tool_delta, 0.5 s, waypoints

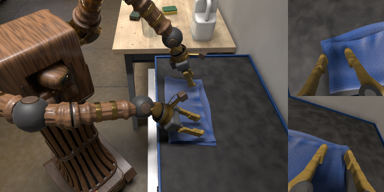R 158 603 416, 86 51 2, 2 0 -100, 45. L 170 604 645, 41 91 -2, -5 0 -100, 45. Camera 1613, -2 74 68, 100 3 0

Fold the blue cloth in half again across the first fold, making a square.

R529504440499499501500 L512518469501491500495
